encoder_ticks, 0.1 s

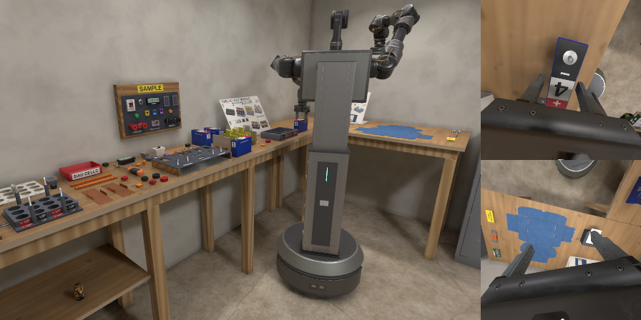R joints 145 24 -137 86 -78 49 137, 534 -307 1332, 0 0 -100, 0 100 0, 110. L joints 96 18 -126 94 -56 4 -40, 530 181 932, 0 0 -100, -43 -90 0, 61. Torso joints 839. Base. Camera -1724 93 1321, 92 23 -30, 24 -97 0
3693,2316,495,3025,1166,2610,3606,110,3144,2253,613,3113,1414,2096,1588,61,839,0,0,2048

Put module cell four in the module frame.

3693,2316,495,3025,1166,2610,3606,110,3143,2253,614,3112,1414,2096,1590,21,839,0,0,2048
